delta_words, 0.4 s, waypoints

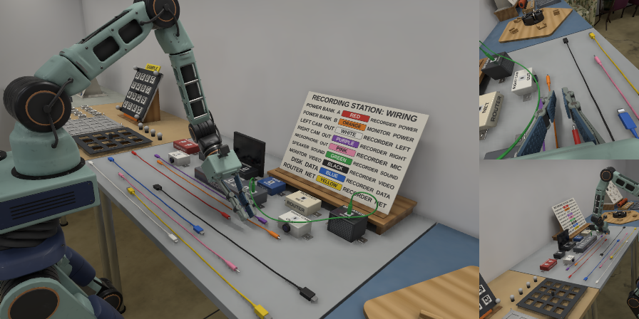R 32 485 822, 49 66 -57, -76 0 -65, 18. Base. Camera 533, 1 37 93, 100 -3 0

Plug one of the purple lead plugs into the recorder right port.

R right 30 down 15 away 26 tipaway 0 B500500500
